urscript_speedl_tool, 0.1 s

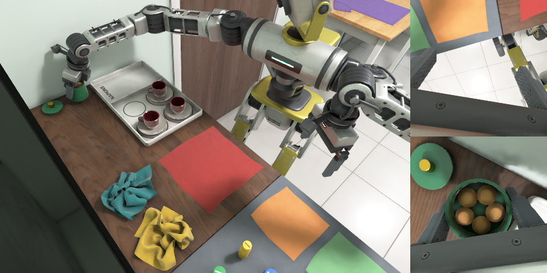R -462 693 807, -37 93 6, 17 0 99, 73. L 306 528 408, 0 100 0, -21 0 98, 110. Base. Camera 750, 4 76 65, 100 -5 0

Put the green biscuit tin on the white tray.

speedl(in_tool([0.012, -0.005, -0.059, 0.00, 0.00, 0.00]), a=5) # right
rq_move(96) # right
speedl(in_tool([0.000, 0.000, 0.000, 0.00, 0.00, 0.00]), a=5) # left
rq_move(0) # left
set_base([0.000, 0.000, 0.00])
